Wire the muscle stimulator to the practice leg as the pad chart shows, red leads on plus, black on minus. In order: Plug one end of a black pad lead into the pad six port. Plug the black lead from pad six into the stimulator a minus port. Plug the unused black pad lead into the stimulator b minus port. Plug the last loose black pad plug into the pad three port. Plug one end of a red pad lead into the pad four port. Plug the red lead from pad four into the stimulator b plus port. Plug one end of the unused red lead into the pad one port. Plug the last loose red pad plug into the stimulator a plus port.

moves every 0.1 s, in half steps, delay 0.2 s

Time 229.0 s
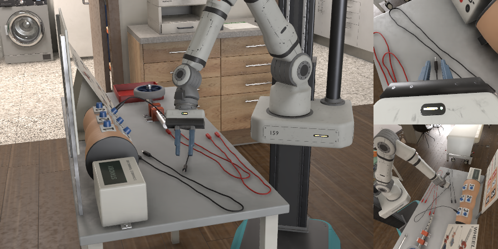C519 R495645596494583444401500511026e544521661

R502546499
R502548499501500502500
R500538500
R500522500
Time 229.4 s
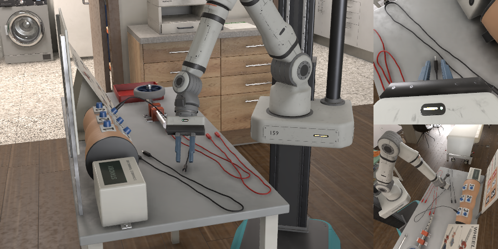C519 R495651596494583445401500511026e541524658

R500508500
hold
hold
R501502502500500500474
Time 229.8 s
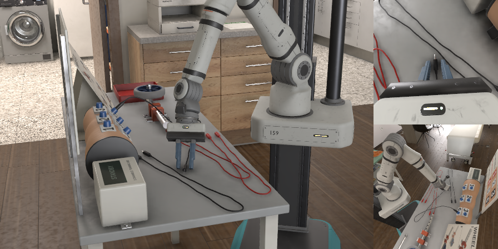C519 R495655596494583445401500511026e538527656

hold
hold
hold
hold
hold
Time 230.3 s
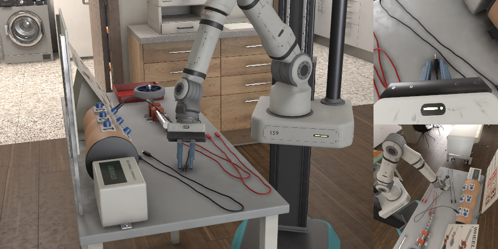C519 R496655596494583444401500511016e538527656

R498502499
hold
hold
R499484496
R500460492500502500500
